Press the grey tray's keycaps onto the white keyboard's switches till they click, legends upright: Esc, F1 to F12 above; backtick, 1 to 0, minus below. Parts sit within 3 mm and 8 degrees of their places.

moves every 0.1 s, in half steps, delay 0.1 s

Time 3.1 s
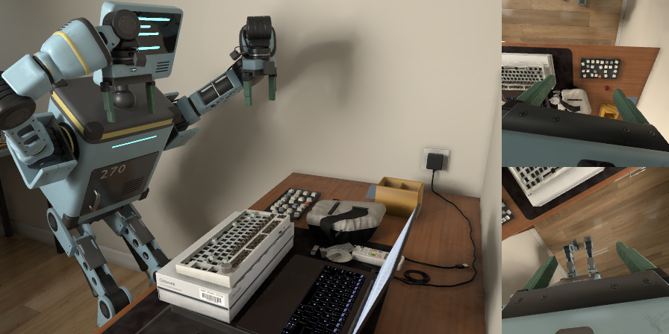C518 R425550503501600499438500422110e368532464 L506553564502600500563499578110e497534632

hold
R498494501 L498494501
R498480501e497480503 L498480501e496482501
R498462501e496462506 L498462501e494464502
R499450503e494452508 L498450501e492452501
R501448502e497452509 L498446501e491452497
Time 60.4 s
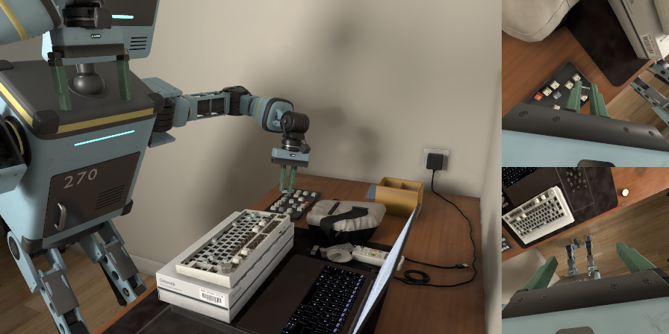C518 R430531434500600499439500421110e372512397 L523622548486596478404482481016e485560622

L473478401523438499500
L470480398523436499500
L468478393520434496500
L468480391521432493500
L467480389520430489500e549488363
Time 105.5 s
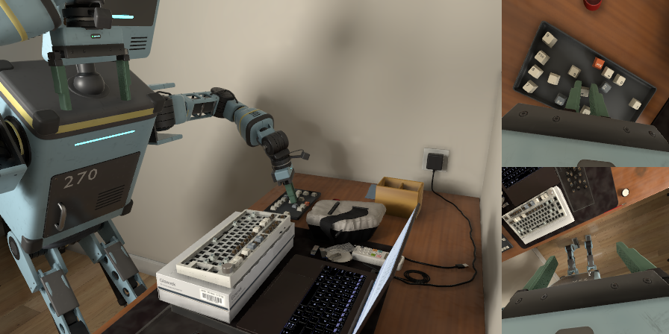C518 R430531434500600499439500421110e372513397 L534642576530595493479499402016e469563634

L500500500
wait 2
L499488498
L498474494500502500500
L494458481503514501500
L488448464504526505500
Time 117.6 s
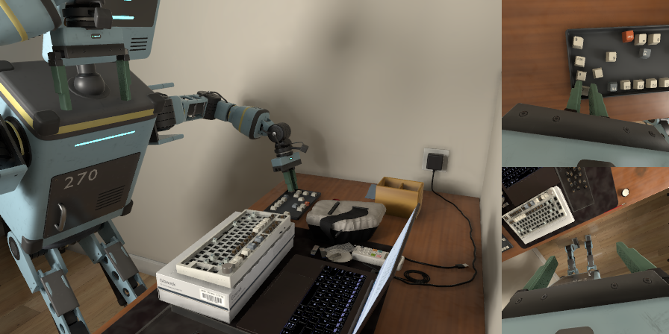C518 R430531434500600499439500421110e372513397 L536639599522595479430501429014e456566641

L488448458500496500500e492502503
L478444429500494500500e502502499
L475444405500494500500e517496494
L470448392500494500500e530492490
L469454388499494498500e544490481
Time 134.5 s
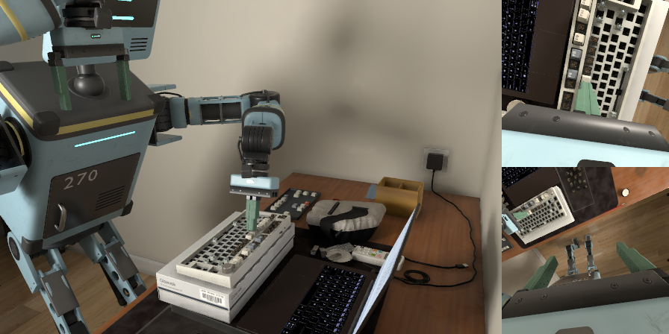C518 R430531434500600499439500421110e372513397 L496615472491595470412506547000e510556565

L502510499
L500516500
L500520500
L499522498
L499530498
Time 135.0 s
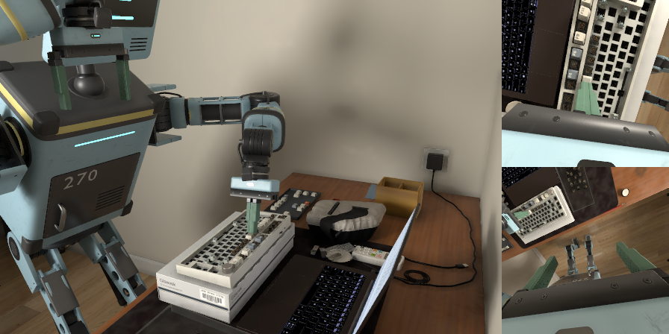C518 R429531434501600499439500421110e372513397 L497617471491595469412507547000e510558565

L499534498
hold
hold
L499506498
L499484498
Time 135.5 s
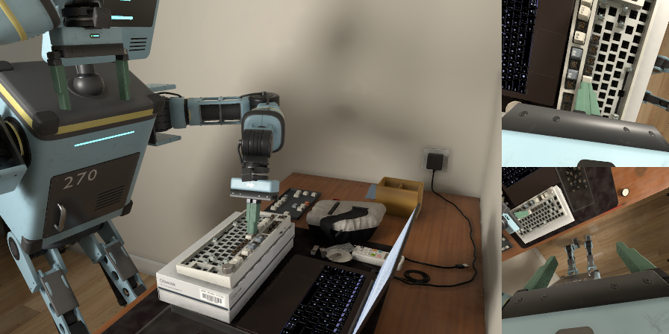C518 R430531434501600499439500421110e372513397 L497617471491595470412507547000e510558565

L501472502e499480503
L503468516500498500500
L513472538501488502500
L522476560503476503520
L533482586507466502500
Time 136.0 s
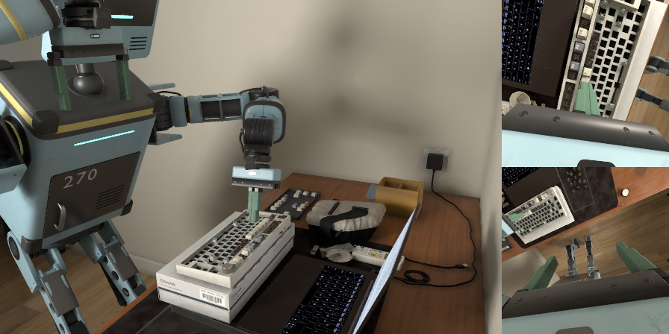C518 R430531434501600499439500421110e372513397 L499610479492595470408505539003e509554572

L540488607507460502500
L542494619507458502500
L543502621507456502500e464498607
L544506618507456502500
L543508616504456501500
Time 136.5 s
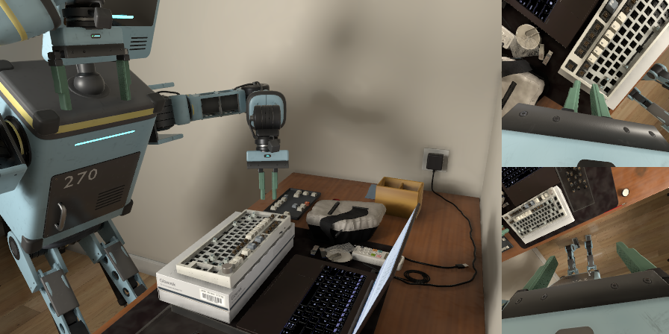C518 R430531434501600499439500421110e372513397 L510609507501597474400502504020e503554595

L544512618504456501500
L542516619504454501500
L542520619502454499500
L542522619502456499500
L544524618502456499500
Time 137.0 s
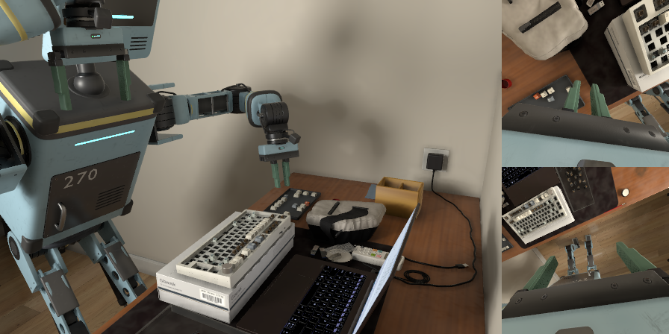C518 R430531434501600499439500421110e372513397 L522613539511597479408502462020e487558620

L543526616499456498500
Re500500500 L541530615499456496500e437514546
L539536616499456496500
L539546611497456497500
L538552607497456497500
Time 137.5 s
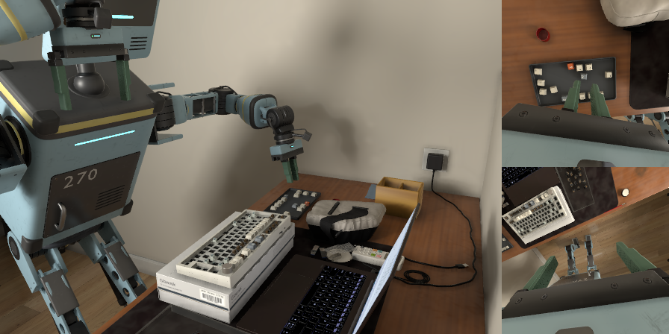C518 R430531434501600499439500421110e372513397 L534621571520597484431503427020e470561634

L529552587496458495500
Re500500500 L521550563496460495500e480508511
L513542538494468496500
L509532520496476495500
L503522509499486498500
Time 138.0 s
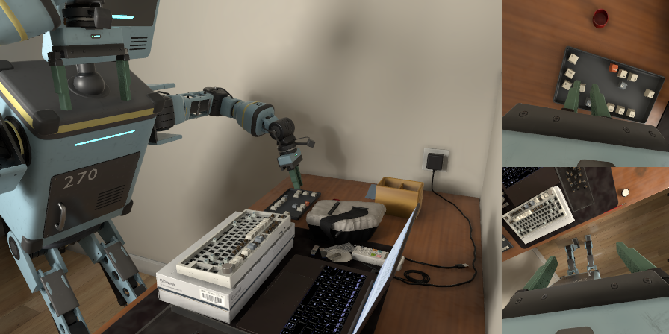C518 R430531434501600499439500421110e372513397 L540634589528595488461500408020e463562638

L501514502
L500508500
hold
hold
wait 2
L500510500
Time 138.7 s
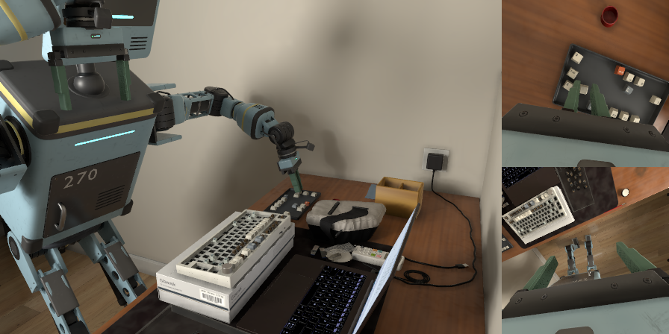C518 R430531434500600499439500421110e372513397 L540637590529595489464500407020e463562638

L500520500
L500520500
L500516500
L500510500
L500506500
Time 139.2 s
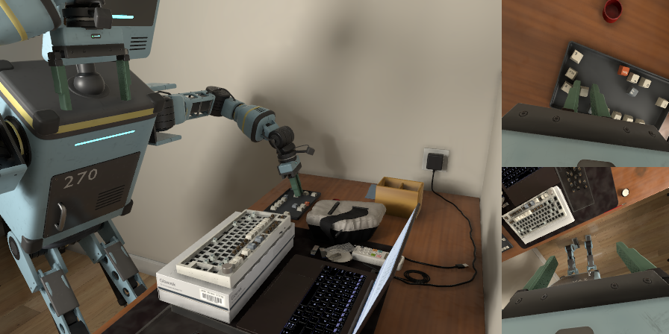C518 R430531434500600499439500421110e372513397 L540641590529595489464500407020e465562637

hold
hold
L500500500500502500497
L500500500500502500496
L500500500500500500497
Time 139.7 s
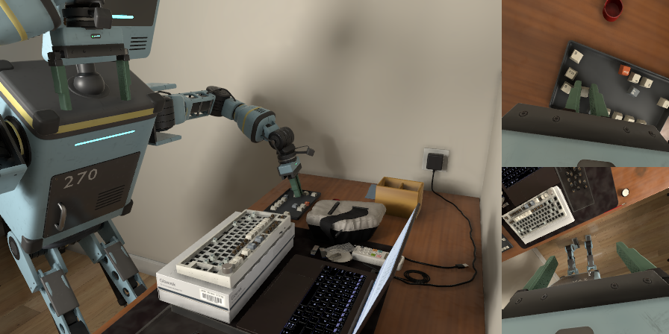C518 R430531434500600499439500421110e372513397 L540642590529595489463500407017e465562637

hold
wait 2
L499490498
L499478496500502500500
L496466487506518500500
L491456473513538502500
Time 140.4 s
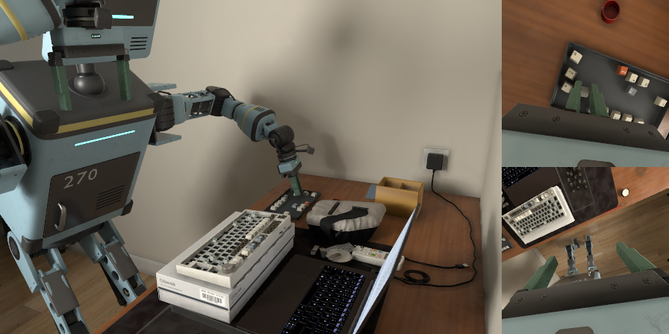C518 R430531434500600499439500421110e372513397 L540640589529595489463500407016e464561637

L487448454520556504500e518500490
L481444437523570507500e530500484
L477448424522576508500e541496478
L473454420520576508500e549492471
L471462419520576508500e553494463
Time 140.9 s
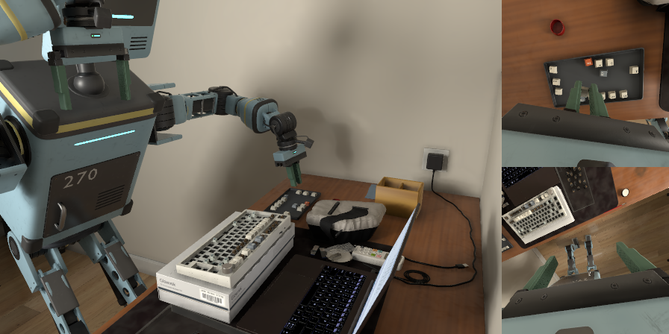C518 R430531434500600499439500421110e372513397 L535625573520598493416513447016e473560632

L470466417518576509500
L470468415514576510500
L470470415512578511500
L470474417513578513500
L470478417511578513500
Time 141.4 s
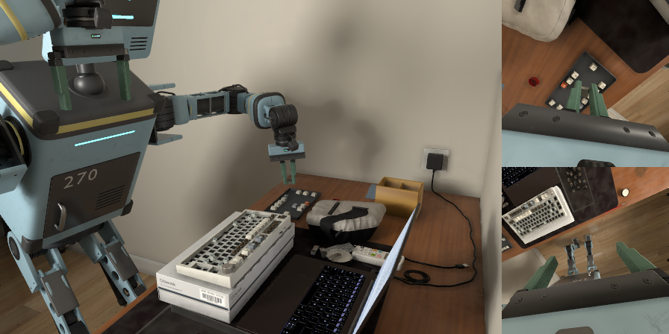C518 R430531434500600499439500421110e372513397 L527616553509600498401509511016e485559622

L470480415506578513500e554482434
L470480417504576513500
L471480419504576513500
L470486417503578516500
L472490417499578517500
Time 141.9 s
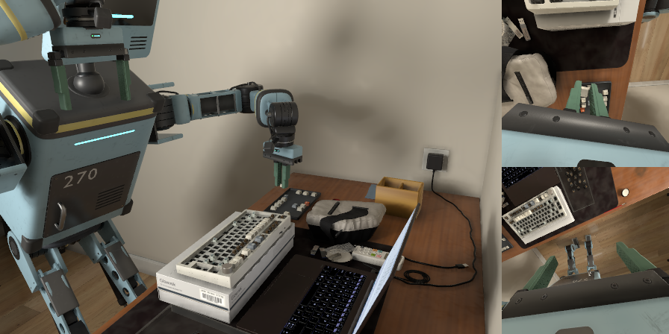C518 R430531434501600499439500421110e372512397 L519611530497600503434496575016e499555603

L473492418497576518500e533490415
L473496420496576518500e527492417
L474500422494576519500e521498419
L478508436493572517500e516504427
L485514450491568518500
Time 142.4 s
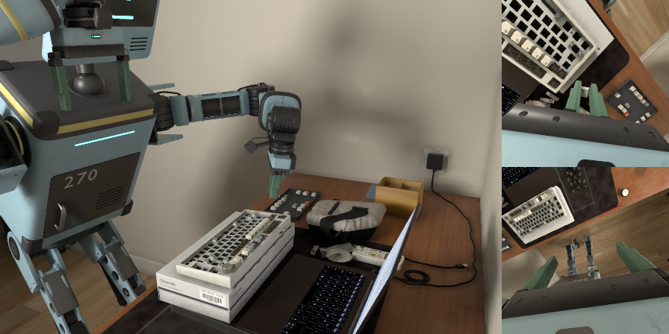C518 R430531434500600499439500421110e372512397 L511609508485598509502492600016e508553580

L492518469492556515500
L496516482493542511500
L497514492496522506500
L499510498
L500506500500500500500
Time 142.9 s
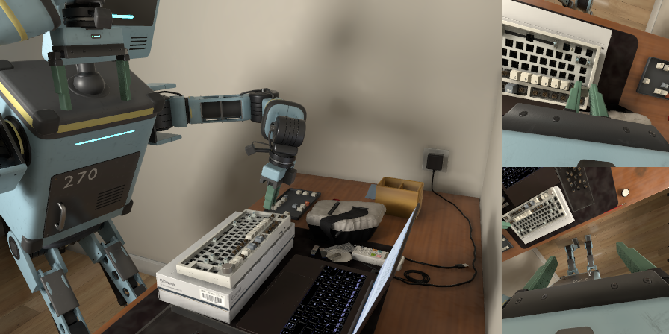C518 R430531434500600499439500421110e372512397 L509613500478597512546500589016e509556570

hold
hold
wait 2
L501510497
L501518497
L501518497
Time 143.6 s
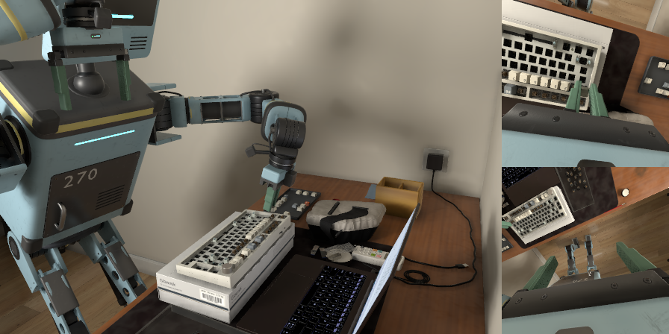C518 R430531434501600499439500421110e372512397 L509615500478597512547500589016e509558570

L499512498
L500510500
L500506500499500498503
L500504500
L500502500500500500500
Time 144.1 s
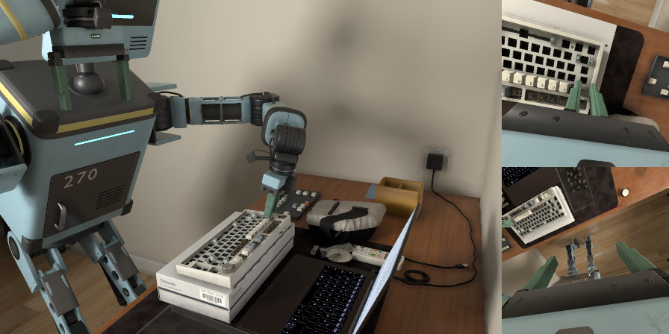C518 R430531434500600499439500421110e372512397 L509618500478597512547500589018e509558570

hold
hold
hold
L500498500
L502488499
L504480499
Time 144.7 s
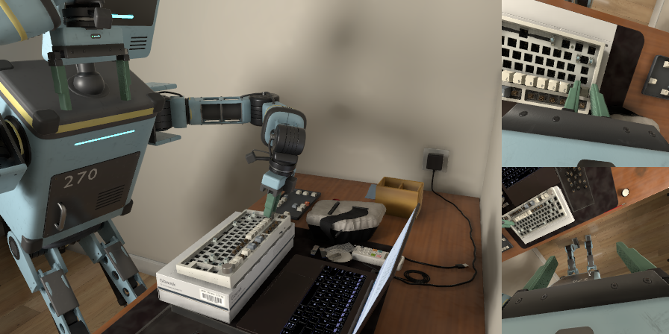C518 R430531434500600499439500421110e372512397 L509618500478597512547500589019e509559570

L502486499
hold
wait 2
L500500500500500500481
hold
hold
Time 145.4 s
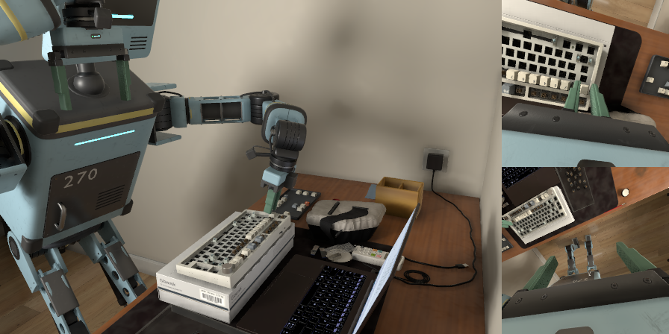C518 R430531434500600499439500421110e372512397 L509615499478597512547500589009e509558570

hold
L500504500
L500510500
L500516500
L500520500
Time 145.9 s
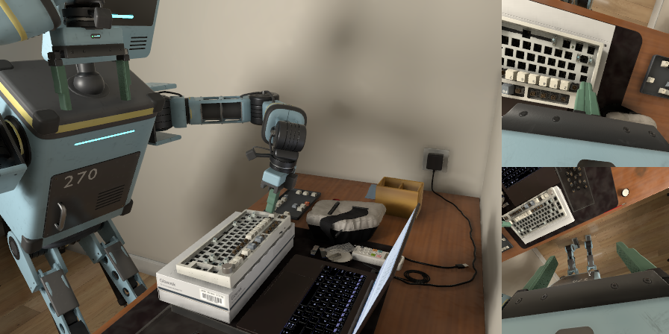C518 R430531434500600499439500421110e372512397 L509616499478597512547500589000e509558570

L500522500
L498528501
L498530501
hold
hold
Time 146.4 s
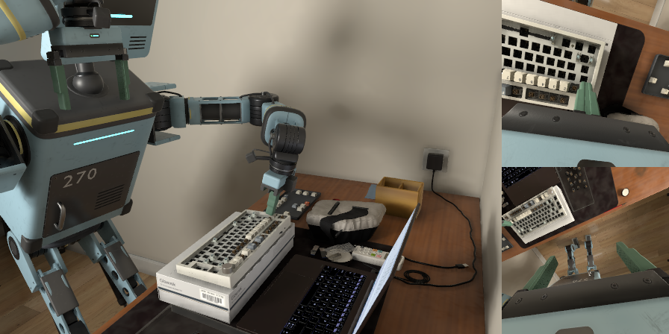C518 R429531434501600499439500421110e372512397 L509618499479597511546500589000e509559569

L499506503
L499482503e499486504
L500470506e499480509
L503466514
L509472533499490498500
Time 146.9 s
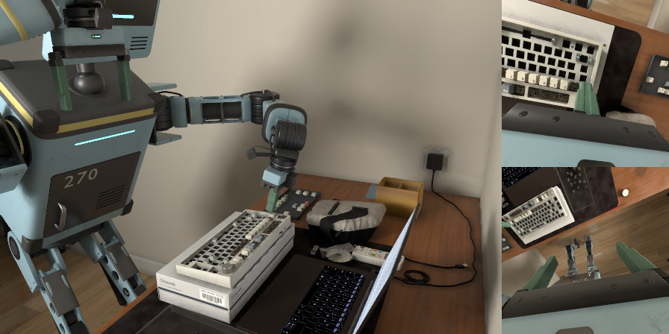C518 R430531434500600499439500421110e372512397 L509615500478597512547500589000e509557570

L517476556499480498519
L524482583499472498500
L528488602499464498500
L531496612497462497500
L531504612497462499500
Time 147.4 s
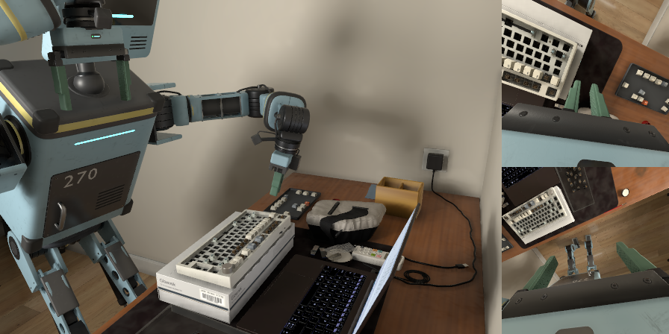C518 R430531434501600499439500421110e372512397 L514609518478597506527500596019e505555589

L533510611500462500500
L532512609500462500500
L532516609500462500500
L532520609498462501500
L532526609498460501500
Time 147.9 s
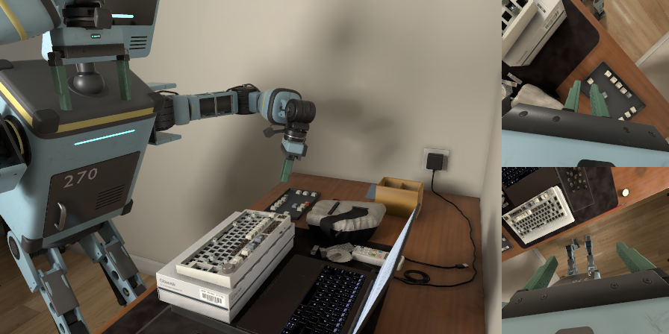C518 R430531434501600499439500421110e372512397 L524611548478598497491501600019e492558614

L532530607499462503500
L531534606499462504500
L530538604499462504500
L532548601499462503500e472506524
L529554594499462504500e481508513
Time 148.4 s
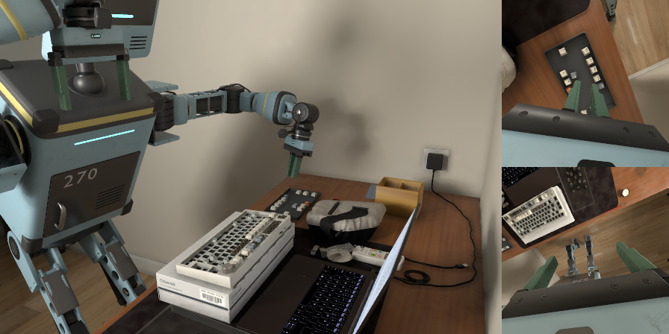C518 R430531434501600499439500421110e372512397 L532620577478597487456502590019e480558627

L522554573497464505500e492506503
L519552551497466505500e499504498
L512544530499472504500
L507534515501480504500
L502522506501490502500
